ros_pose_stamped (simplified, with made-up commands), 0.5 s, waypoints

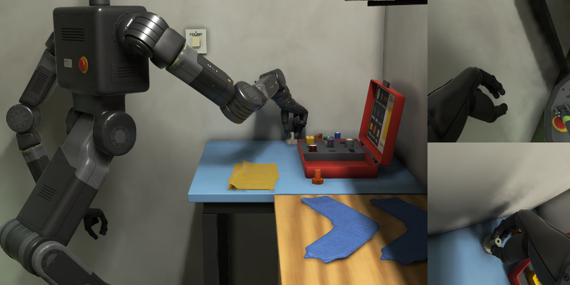R 626 -172 836, -1 0 -100, 100 -5 -1, 8, tips 15 34 124, 24 57 126, 6 57 125, -10 40 62, -21 40 56. L 72 254 487, 28 5 -96, -95 -16 -28, 16, tips 15 -31 124, 23 -62 125, 7 -63 125, -10 -40 66, -21 -39 59. Base. Camera -880 -1613 1274, 61 76 -22, 78 -63 -2
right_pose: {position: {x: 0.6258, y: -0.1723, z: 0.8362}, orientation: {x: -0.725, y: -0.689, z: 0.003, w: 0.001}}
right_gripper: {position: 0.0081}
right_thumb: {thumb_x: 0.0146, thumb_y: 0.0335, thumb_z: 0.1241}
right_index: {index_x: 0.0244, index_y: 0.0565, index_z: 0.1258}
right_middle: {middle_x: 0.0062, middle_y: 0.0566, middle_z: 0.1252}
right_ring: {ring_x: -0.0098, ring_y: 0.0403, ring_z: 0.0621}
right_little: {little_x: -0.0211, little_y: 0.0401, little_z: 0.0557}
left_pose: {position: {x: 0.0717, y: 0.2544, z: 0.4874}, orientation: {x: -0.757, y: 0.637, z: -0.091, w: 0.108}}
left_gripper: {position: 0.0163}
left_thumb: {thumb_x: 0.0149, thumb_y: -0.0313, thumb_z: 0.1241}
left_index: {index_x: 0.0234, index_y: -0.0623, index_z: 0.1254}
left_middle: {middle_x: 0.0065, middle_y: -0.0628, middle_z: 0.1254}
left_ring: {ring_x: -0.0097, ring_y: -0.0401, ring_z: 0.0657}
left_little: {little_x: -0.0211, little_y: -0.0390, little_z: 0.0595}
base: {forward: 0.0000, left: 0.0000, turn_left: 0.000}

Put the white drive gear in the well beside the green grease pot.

right_pose: {position: {x: 0.6349, y: -0.2092, z: 0.9010}, orientation: {x: -0.742, y: -0.670, z: 0.001, w: -0.001}}
right_gripper: {position: 0.0000}
right_thumb: {thumb_x: 0.0158, thumb_y: 0.0417, thumb_z: 0.1219}
right_index: {index_x: 0.0224, index_y: 0.0505, index_z: 0.1238}
right_middle: {middle_x: 0.0062, middle_y: 0.0531, middle_z: 0.1236}
right_ring: {ring_x: -0.0097, ring_y: 0.0403, ring_z: 0.0577}
right_little: {little_x: -0.0209, little_y: 0.0406, little_z: 0.0523}
left_pose: {position: {x: 0.0717, y: 0.2545, z: 0.4874}, orientation: {x: -0.757, y: 0.637, z: -0.091, w: 0.109}}
left_gripper: {position: 0.0167}
left_thumb: {thumb_x: 0.0154, thumb_y: -0.0312, thumb_z: 0.1249}
left_index: {index_x: 0.0234, index_y: -0.0624, index_z: 0.1246}
left_middle: {middle_x: 0.0065, middle_y: -0.0634, middle_z: 0.1258}
left_ring: {ring_x: -0.0098, ring_y: -0.0401, ring_z: 0.0655}
left_little: {little_x: -0.0216, little_y: -0.0389, little_z: 0.0595}
